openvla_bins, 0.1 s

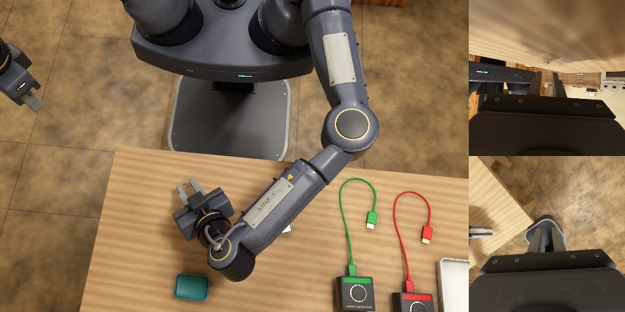R -374 -101 721, 0 35 94, -80 -56 21, 20. L -103 69 866, -44 -50 75, -86 48 -18, 20. Camera 1672, 0 -35 -94

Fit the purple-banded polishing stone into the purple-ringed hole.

128 128 128 128 128 128 47 128 128 128 128 128 128 47
